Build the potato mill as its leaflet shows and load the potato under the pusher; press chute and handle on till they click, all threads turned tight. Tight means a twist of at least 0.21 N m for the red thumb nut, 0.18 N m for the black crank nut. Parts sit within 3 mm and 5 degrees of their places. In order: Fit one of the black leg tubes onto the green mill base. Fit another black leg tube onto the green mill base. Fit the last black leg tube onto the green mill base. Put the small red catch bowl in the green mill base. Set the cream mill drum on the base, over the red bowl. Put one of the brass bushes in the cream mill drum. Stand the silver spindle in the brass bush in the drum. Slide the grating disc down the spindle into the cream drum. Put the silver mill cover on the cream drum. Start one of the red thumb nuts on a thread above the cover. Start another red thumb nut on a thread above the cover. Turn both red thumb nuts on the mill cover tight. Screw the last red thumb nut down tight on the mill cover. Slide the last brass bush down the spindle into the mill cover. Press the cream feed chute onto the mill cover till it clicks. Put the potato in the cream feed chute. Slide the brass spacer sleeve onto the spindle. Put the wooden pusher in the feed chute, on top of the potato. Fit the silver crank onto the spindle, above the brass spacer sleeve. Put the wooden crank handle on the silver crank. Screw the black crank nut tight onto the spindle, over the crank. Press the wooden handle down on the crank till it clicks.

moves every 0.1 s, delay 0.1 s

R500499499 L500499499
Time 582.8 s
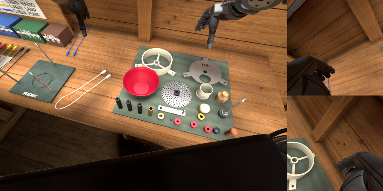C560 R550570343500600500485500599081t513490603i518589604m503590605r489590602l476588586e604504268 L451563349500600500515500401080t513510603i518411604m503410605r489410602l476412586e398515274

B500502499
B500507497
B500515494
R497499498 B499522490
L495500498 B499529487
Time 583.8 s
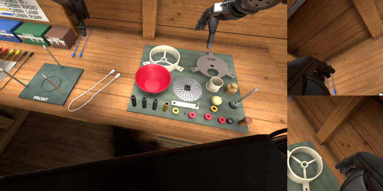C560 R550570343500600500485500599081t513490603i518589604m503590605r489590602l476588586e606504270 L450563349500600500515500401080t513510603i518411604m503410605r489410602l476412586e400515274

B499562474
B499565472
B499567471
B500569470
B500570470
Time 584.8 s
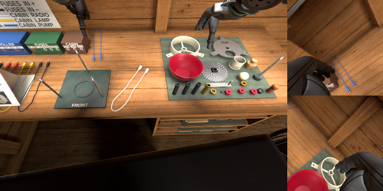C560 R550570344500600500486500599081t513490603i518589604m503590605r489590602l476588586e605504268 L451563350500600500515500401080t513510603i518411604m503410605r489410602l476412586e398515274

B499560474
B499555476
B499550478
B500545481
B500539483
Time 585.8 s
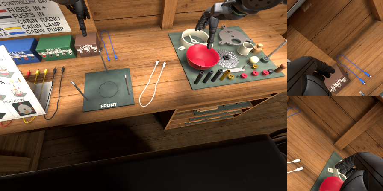C560 R550570343500600500486500599081t513490603i518589604m503590605r489590602l476588586e606504269 L451563349500600500515500401080t513510603i518411604m503410605r489410602l476412586e399515274

hold
hold
hold
hold
hold
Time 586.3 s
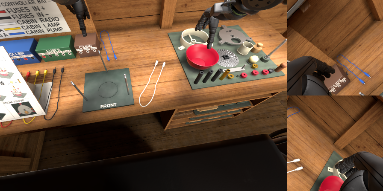C560 R550570343500600500485500599081t513490603i518589604m503590605r489590602l476588586e604504268 L451563349500600500515500401080t513510603i518411604m503410605r489410602l476412586e398515274

R499497499 L499497499
R500490499e499491501 L500490499e501491501
R500481499e499482501 L500481499e501483501
R500472498e499475500 L500472498e501475501
R500469498e499473500 L500469498e501474501
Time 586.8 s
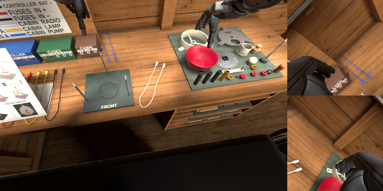C560 R550570343500600500486500599081t513490603i518589604m503590605r489590602l476588586e604504268 L451562349500600500515500401080t513510603i518411604m503410605r489410602l476412586e398515274

R500470498e499473501 L500470498e501474501
R500471499e499473501 L500471499e501474501
R500473499e499474502 L500473499e501474501
R499477499e499475503 L499478499e500475501
Re499481504 L499486499e500482502
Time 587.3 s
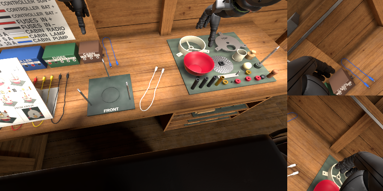C560 R550569343500600500486500599081t513490603i518589604m503590605r489590602l476588586e604504267 L451562349500600500515500401080t513510603i518411604m503410605r489410602l476412586e398514274

R499493499
hold
R500499499
hold
L500499498
hold
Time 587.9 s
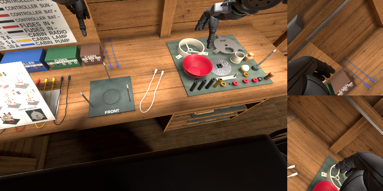C560 R550570343500600500485500599081t513490603i518589604m503590605r489590602l476588586e604504268 L451563349500600500515500401080t513510603i518411604m503410605r489410602l476412586e398515274

hold
L502501498500501499500
L507504497499503498500
L513507495498506497500e498512507
L519510493497509496500e497519510
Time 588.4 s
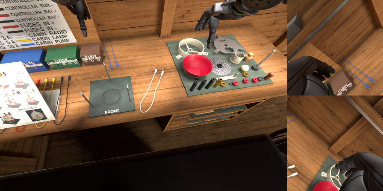C560 R550570343500600500486500599081t513490603i518589604m503590605r489590602l476588586e604504268 L452564349501600499513499401080t513510603i518411604m503410605r489410602l476412586e398516275

L524513491496512494500e495526512
L528515489495515491500e494532513
L531516486495517489500e493537513
L532515484496519487500e493542512
L532513483497520485500e492549510
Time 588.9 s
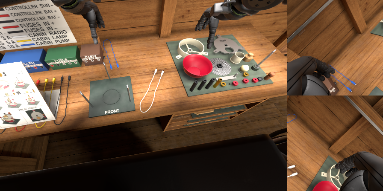C560 R550571343500600500485500599081t513490603i518589604m503590605r489590602l476588586e604504268 L464570345511599492493492401080t513510603i518411604m503410605r489410602l476412586e395529280

L529510482498520483500e491555507
L524508482499519481500e492560504
Re499501502 L516505483501518480500e490564497
L508503484503516479500e490567491
L497501486505513478500e491569484
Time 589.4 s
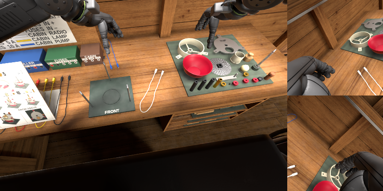C560 R550570343500600500486500599081t513490603i518589604m503590605r489590602l476588586e604504268 L475573338531594484464496407080t513510603i518411604m503410605r489410602l476412586e392553281

L486502489507510479500e490568476
L475503491509506480500e490565468
L464506492510502482500e491563461
L454509492511499485500e492559454
L445513491512496488500e493554448
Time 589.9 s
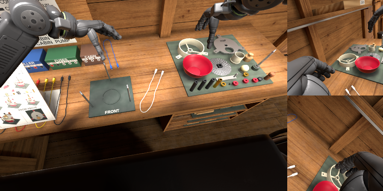C560 R550570343500600500485500599081t513490603i518589604m503590605r489590602l476588586e605504268 L470574334553584489455516412080t513510603i518411604m503410605r489410602l476412586e388575271

L439516489513493492500e494546443
L434519486513490496500e494538439
L431520482513489501500e495530438
L430521478512488505500e496522437
L432520474511488509500e496514439
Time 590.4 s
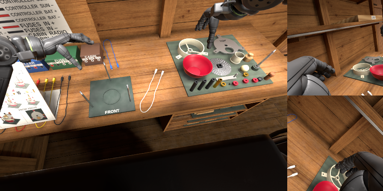C560 R550570343500600500485500599081t513490603i518589604m503590605r489590602l476588586e605504268 L442581330562578512468539414080t513510603i518411604m503410605r489410602l476412586e385596242

L435518472510489512500e496506441
L439515470508490514500e496499445
L444512469507491516500e496493448
L450508470506492517500e496490454
L456505471505494517500e496487459
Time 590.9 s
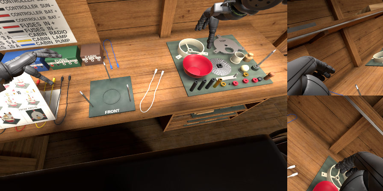C560 R550570344500600500485500599081t513490603i518589604m503590605r489590602l476588586e605504269 L415588319545584532474546415080t513510603i518411604m503410605r489410602l476412586e384597219

L462502474503495517500e496485465
L468500476502496516500e497484470
L474499480502497514500e497484475
L480498483501499512500e497486480
L485498487501499510500e497488486
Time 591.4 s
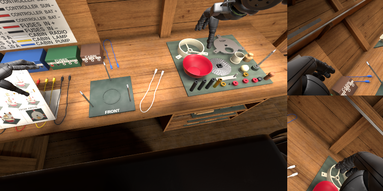C560 R550570344500600500485500599081t513490603i518589604m503590605r489590602l476588586e605504269 L401590311525589538470544415080t513510603i518411604m503410605r489410602l476412586e383592208

L490498491e498491490
L494498494500500504500
L498498497500500502500
hold
hold
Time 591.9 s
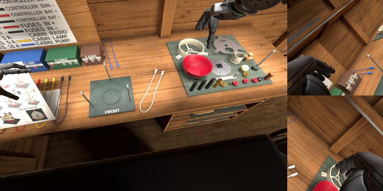C560 R550570344500600500486500599081t513490603i518589604m503590605r489590602l476588586e605504269 L396589307516591539467542416080t513510603i518411604m503410605r489410602l476412586e383589204

hold
hold
hold
L501499498
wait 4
R502499500
R505500502501500502500
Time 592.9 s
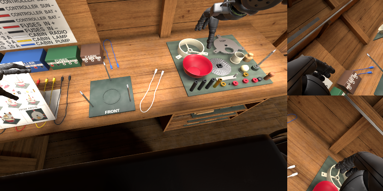C560 R550570344500600500485500599081t513490603i518589604m503590605r489590602l476588586e605504269 L396589307516591539467542416080t513510603i518411604m503410605r489410602l476412586e383589203

R512501506501501504500e515519499
R520502510502501507500e525533498
R529506514502502509500e533546495
R538512516503503511500e536559492
R546520516503505513500e536572489
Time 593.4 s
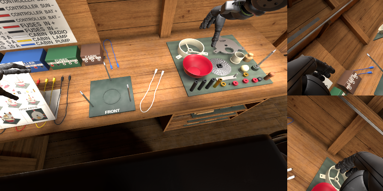C560 R558572349490599502488497599081t513490603i518589604m503590605r489590602l476588586e615518267 L396589307516591539467542416080t513510603i518411604m503410605r489410602l476412586e383589203

R552529513502506514500e533582484
R556540509501508514500e527589479
R556550503500509513500
R552558497498509512500
R544561492497508511500
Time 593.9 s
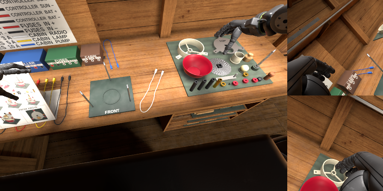C560 R580589352471595506499494600081t513490603i518589604m503590605r489590602l476588586e625555259 L396589307516591539467542416080t513510603i518411604m503410605r489410602l476412586e382589203

R535560488496508510500
R527554487496507508500e490557478
R519544487496505506500e490544483
R511530491e492529489
R505516494499502502500
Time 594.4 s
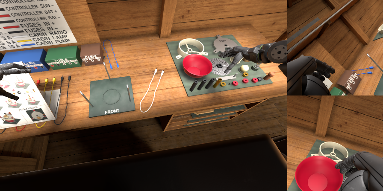C560 R591610348460591504508500600081t513490603i518589604m503590605r489590602l476588586e622578250 L396589307516591539467542416080t513510603i518411604m503410605r489410602l476412586e382589204

hold
hold
hold
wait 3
R500498498
hold
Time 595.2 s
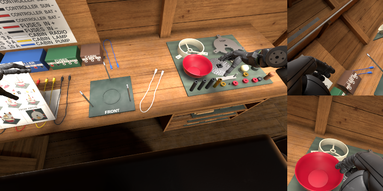C560 R591611348459591504509500600081t513490603i518589604m503590605r489590602l476588586e621580249 L396589307516591539467542416080t513510603i518411604m503410605r489410602l476412586e382589204

hold
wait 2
Ri499500500m500496500r500499500
Ri498500500m500476497r500485501l500495502
Ri496500500m501455480r500459492l503472506
Ri496500500m501455466r502447467l506450491
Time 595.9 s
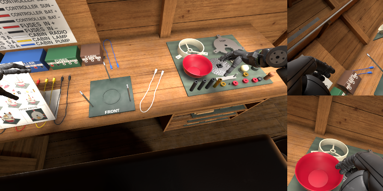C560 R591611347459591504509500600079t513490603i516589604m503574604r489581603l477584588e621580249 L396589307516591539467542416080t513510603i518411604m503410605r489410602l476412586e382589204

Rm501473462r502462457l506452467
Rm501490476r502485463l502473462
Rl501495473
Rm500499497l500501492
R500501499t500502501i500498501r500500498l501501496
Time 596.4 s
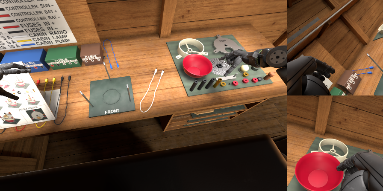C560 R591611347459591504509500600060t513489603i513588604m505537564r492534558l482532554e621580249 L396589307516591539467542416080t513510603i518411604m503410605r489410602l476412586e382589204

R500508499t500507501i500492501m500500499
R501517499500499499500t500511501i500488501
R502531500t500512501i500488500
R502541500500498499500i500489500
R502540500i500489500
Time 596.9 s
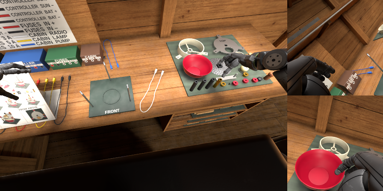C560 R592616348460591503509500600044t513499605i513576606m505537563r492534556l482533550e620581249 L396589307516591539467542416080t513510603i518411604m503410605r489410602l476412586e382589204

R501532499t500504498i500490500
R501519499t500508499i500496500
Rt500510500i500497500
R500503499t500502500i500495499
Rt501516498i502480495m500500498r500500498l500500498
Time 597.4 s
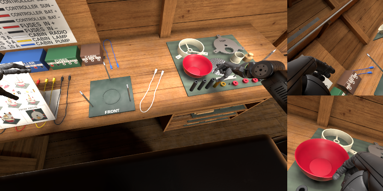C560 R592629348460592503507500600026t513511605i513564606m505536562r492534556l482533550e618586249 L396589307516591539467542416080t513510603i518411604m503410605r489410602l476412586e382589204

Rt500502500i499500500m500501500r500499500l500499500
Rt500503500i500502501m500500501r500500501
R500502499i499510502m500500501r500500501l500500501
R500508498500499501500t499499500
R501514498
